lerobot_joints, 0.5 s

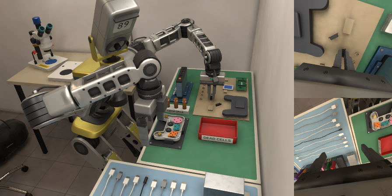R joints 158 60 -131 105 -56 103 -143, 354 -317 247, 0 0 -100, 0 100 0, 110. L joints 108 52 -112 109 -81 80 -30, 424 229 31, 0 0 -100, -99 -11 0, 9. Torso joints 278. Base. Camera 607 -848 738, -37 75 -54, 92 39 -9
{"right_j1.pos": 158.2, "right_j2.pos": 59.8, "right_j3.pos": -130.8, "right_j4.pos": 104.7, "right_j5.pos": -56.0, "right_j6.pos": 103.5, "right_j7.pos": -142.8, "right_grip.pos": 100, "left_j1.pos": 108.5, "left_j2.pos": 52.4, "left_j3.pos": -111.7, "left_j4.pos": 108.8, "left_j5.pos": -81.4, "left_j6.pos": 79.9, "left_j7.pos": -30.1, "left_grip.pos": 9, "t1.pos": 277.8, "forward.pos": 0.0, "left.pos": 0.0, "turn_left.pos": 0.0}

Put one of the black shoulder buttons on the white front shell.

{"right_j1.pos": 158.2, "right_j2.pos": 59.8, "right_j3.pos": -130.8, "right_j4.pos": 104.7, "right_j5.pos": -56.0, "right_j6.pos": 103.5, "right_j7.pos": -142.8, "right_grip.pos": 100, "left_j1.pos": 109.4, "left_j2.pos": 52.4, "left_j3.pos": -111.0, "left_j4.pos": 108.7, "left_j5.pos": -80.5, "left_j6.pos": 81.1, "left_j7.pos": -30.2, "left_grip.pos": 7, "t1.pos": 277.8, "forward.pos": 0.0, "left.pos": 0.0, "turn_left.pos": 0.0}
